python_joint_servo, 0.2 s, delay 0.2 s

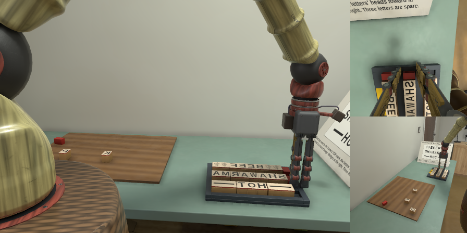R joints 66 38 27 72 0 43 -141, 301 -616 40, 0 1 -100, -96 27 0, 42. Torso joints 231. Base. Camera -392 -195 386, 96 -14 -25, -14 -99 0
arm.servo_j([1.158, 0.663, 0.476, 1.251, 0.004, 0.756, -2.461])
arm.gripper.move(0.042)
torso.move(0.231)
base.move(0.000, 0.000, 0.000)

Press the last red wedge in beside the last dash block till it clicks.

arm.servo_j([1.158, 0.659, 0.478, 1.254, 0.003, 0.754, -2.460])
arm.gripper.move(0.044)
